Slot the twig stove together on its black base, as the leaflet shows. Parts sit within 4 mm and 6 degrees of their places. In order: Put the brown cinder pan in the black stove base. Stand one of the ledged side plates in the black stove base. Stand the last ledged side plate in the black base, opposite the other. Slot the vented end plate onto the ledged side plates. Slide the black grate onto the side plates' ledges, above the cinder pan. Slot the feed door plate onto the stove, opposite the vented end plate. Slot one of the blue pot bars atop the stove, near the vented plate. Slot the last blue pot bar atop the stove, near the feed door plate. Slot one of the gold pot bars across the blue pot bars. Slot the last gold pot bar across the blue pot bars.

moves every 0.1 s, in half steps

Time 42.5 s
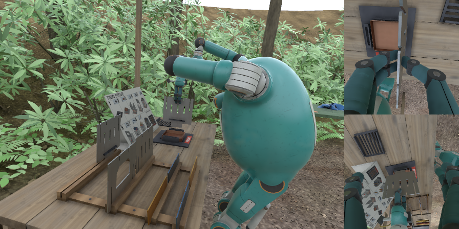C514 R539522602492598481591500459126t500425646i512574647m488574647e615489616 L514554555498600493523507597000t500506645i512492646m488492646e503502485

hold
hold
hold
hold
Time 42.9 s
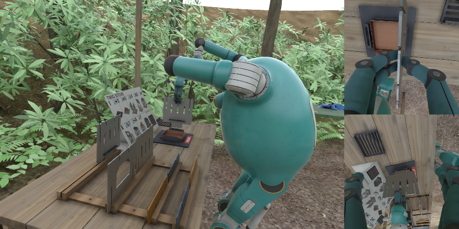C514 R539522602492598481591500459126t500425646i512574647m488574647e615489616 L514554555498600493523507597000t500506645i512492646m488492646e503502485

L502498499
L502500496
L502502496501500502500
L502504496
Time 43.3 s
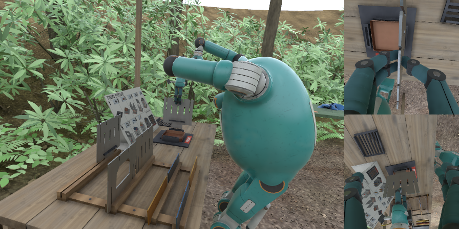C514 R539522602492598481591500459126t500425646i512574647m488574647e615489616 L514556554498600493523507597000t500506645i512492646m488492646e503502485

L502506499
L502506499
L502504499
L502504499
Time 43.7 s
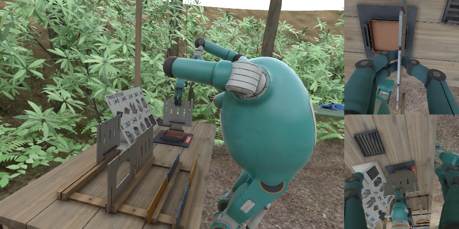C514 R539522602492598481591500459126t500425646i512574647m488574647e615489616 L514558554498600493523507597000t500506645i512492646m488492646e502503484

L500506500
L501506502
L501506502
L500504500
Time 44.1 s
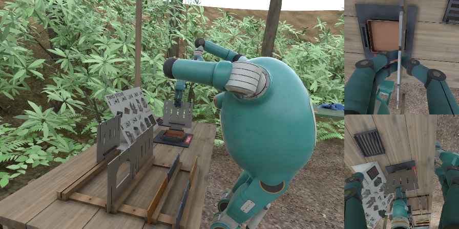C514 R539522602492598481591500459126t500425646i512574647m488574647e615489616 L514560554498600493523507597000t500506645i512492646m488492646e502505484

L500504500
L500504500
L500506500
L500506500
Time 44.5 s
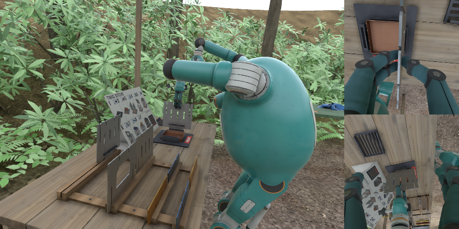C514 R539522602492598481591500459126t500425646i512574647m488574647e615489616 L514562554498600493523507597000t500506645i512492646m488492646e502506484

L501506502
L501504502
L502502499
Lt500479488
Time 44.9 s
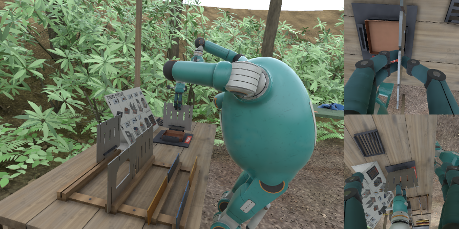C514 R539522602492598481591500459126t500425646i512574647m488574647e615489616 L514564554498600493523507597000t500506645i512492646m488492646e502507484

L500496500
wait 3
L500502500t500489495i500510496m500510496
Lt500499500i500501500m500501500
Lt500502500i500499500m500499500
L499496498t500502500i500497500m500497500
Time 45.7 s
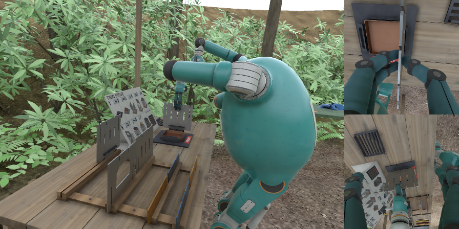C514 R539522602492598481591500459126t500425646i512574647m488574647e615489616 L514564554498600493523507597000t500507646i512491647m488491647e502507485

L495468494498502501500t500503499i500496499m500496499
L489440483500504500500t500509500i500492500m500492500
L473440460500512500500t500514499i500490500m500490500
L453456435500520500500t500511500
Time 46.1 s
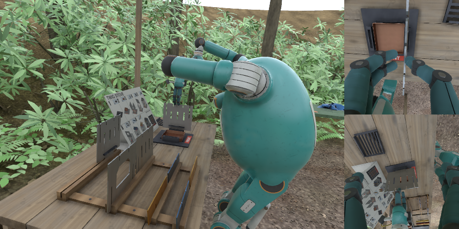C514 R540522602492598481591500459126t500425646i512574647m488574647e615489616 L511554550497600493527507596016t500517646i512484646m488484646e499502480

L442472421499524498500
L438484417499524498500
L437492415498526501500
L437496412498530501500
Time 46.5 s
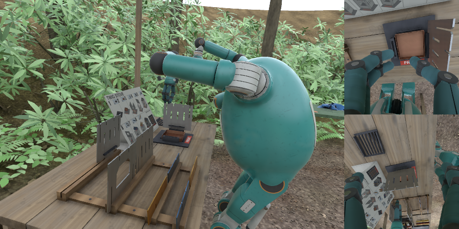C514 R539523602492598481591500459126t500425646i512574647m488574647e615489616 L499550534496600494542507590026t500522645i512479646m488479646e488500462

L437496412499532498500
L437496412499534498500
L435496413497536500500
L435496413498540501500
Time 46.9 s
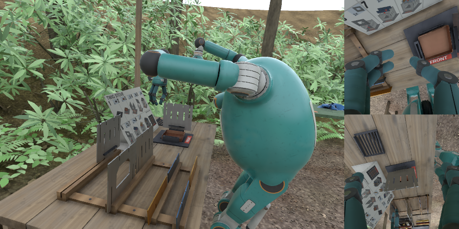C514 R539522602492598481591500459126t500425646i512574647m488574647e615489616 L485549515495600495564508577026t500522645i512479646m488479646e483500442

L437496412500544500500
L436496411499546498500
L436496411497548500500
L435496413498550501500
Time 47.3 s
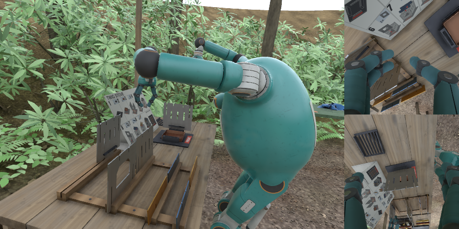C514 R539522602492598481591500459126t500425646i512574647m488574647e615489616 L469548493493600497588508548026t500522645i512479646m488479646e482500422

L435496413500550500500
L436496411500550500500
L436494411500552500500
L436494411498550501500
